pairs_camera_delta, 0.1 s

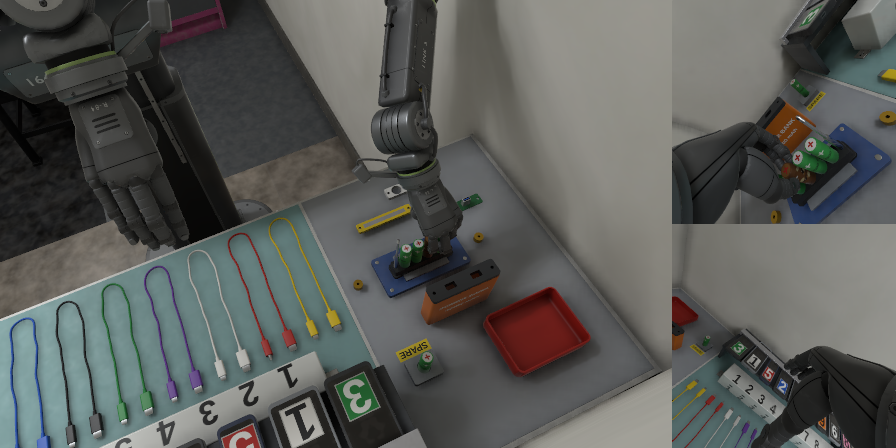R -175 -29 493, 6 52 85, 39 77 -50, 81, tips 13 -10 103, 18 89 104, 3 90 105, -11 90 102, -24 88 86. L 155 25 790, 19 46 87, -40 -77 49, 16, tips 12 -25 104, 20 -53 106, 5 -54 105, -8 -34 55, -18 -33 50. Base. Camera 774, -6 -52 -85

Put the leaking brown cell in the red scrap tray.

R: position x=+0 y=+0 z=+0 rotation rx=+0.0 ry=+0.1 rz=+0.0 | L: position x=+0 y=+1 z=+2 rotation rx=+0.0 ry=+0.1 rz=+0.0 grip=-6 thumb thumb_x=+0 thumb_y=+1 thumb_z=+0 index index_x=+0 index_y=+6 index_z=+0 middle middle_x=+0 middle_y=+5 middle_z=+0 ring ring_x=+0 ring_y=+0 ring_z=+0 little little_x=+0 little_y=+0 little_z=+0 | base forward=+0 left=+0 turn_left=+0.0
